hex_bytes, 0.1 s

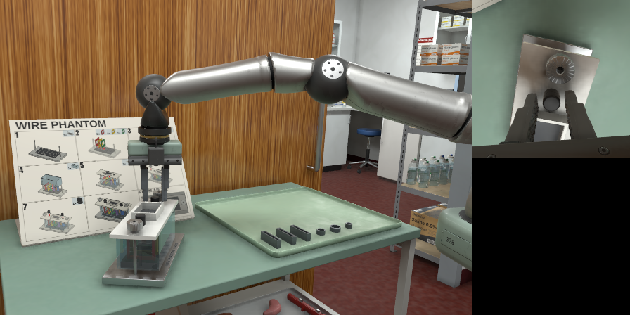R -169 259 859, 0 100 0, 96 0 26, 29. Base. Camera 1242, 1 19 98, 100 -4 0

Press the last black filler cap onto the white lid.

8027FC7DA800800800BCC800800800
